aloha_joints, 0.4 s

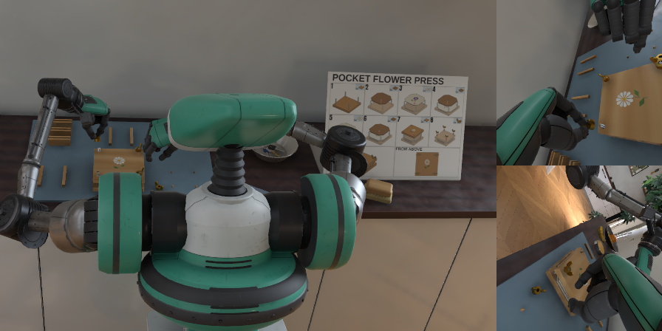R joints 102 26 -84 93 102 -49 -52, 538 105 92, 32 21 -93, -30 95 11, 8, tips 15 30 124, 15 63 125, 7 44 74, -10 40 66, -22 38 59. L joints 60 41 -16 92 69 -85 -37, 628 262 100, 17 3 -98, -57 82 -8, 0, tips 16 -41 124, 19 -53 125, 6 -45 62, -10 -43 56, -22 -42 51. Torso joints 126. Base. Camera -918 218 1184, 78 -19 -60, -15 -98 12
[1.040, 0.718, -0.273, 1.612, 1.211, -1.478, -0.645, 0.00, 0.016, -0.041, 0.124, 0.019, -0.053, 0.125, 0.006, -0.045, 0.062, -0.010, -0.043, 0.056, -0.022, -0.042, 0.051, 1.778, 0.449, -1.474, 1.632, 1.786, -0.847, -0.909, 0.08, 0.015, 0.030, 0.124, 0.015, 0.063, 0.125, 0.007, 0.044, 0.074, -0.010, 0.040, 0.066, -0.022, 0.038, 0.059, 0.126, 0.000, 0.000, 0.000]

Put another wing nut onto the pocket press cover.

[1.038, 0.719, -0.272, 1.614, 1.212, -1.478, -0.645, 0.00, 0.019, -0.055, 0.119, 0.019, -0.038, 0.119, 0.006, -0.045, 0.062, -0.010, -0.043, 0.055, -0.022, -0.042, 0.051, 1.671, 0.452, -1.403, 1.592, 1.933, -0.997, -1.285, 0.08, 0.015, 0.030, 0.124, 0.015, 0.063, 0.125, 0.007, 0.043, 0.073, -0.010, 0.040, 0.066, -0.021, 0.038, 0.059, 0.126, 0.000, 0.000, 0.000]
